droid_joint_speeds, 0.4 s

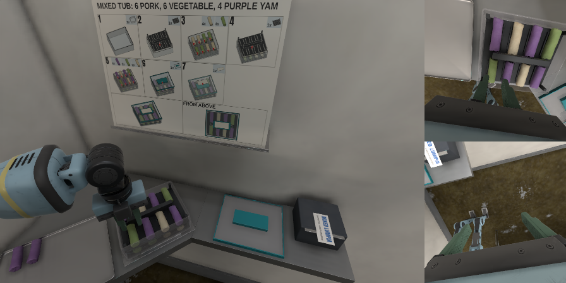R joints 9 113 9 134 105 -72 46, 328 -362 1023, 0 0 -100, 0 -100 0, 110. L joints 81 63 -68 119 76 -91 93, 414 306 908, 1 -1 -100, 64 -77 1, 28. Torso joints 454. Base. Head 14 35. Camera 170 21 1387, 80 20 -57, 24 -97 0

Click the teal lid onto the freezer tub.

[0.02, 0.00, 0.00, 0.00, 0.00, -0.01, 0.00, 0.00, 0.10, -0.24, -0.07, 0.08, -0.09, 0.06, -0.58, 0.75, -0.002, 0.000, 0.000, 0.000, 0.00, 0.00]
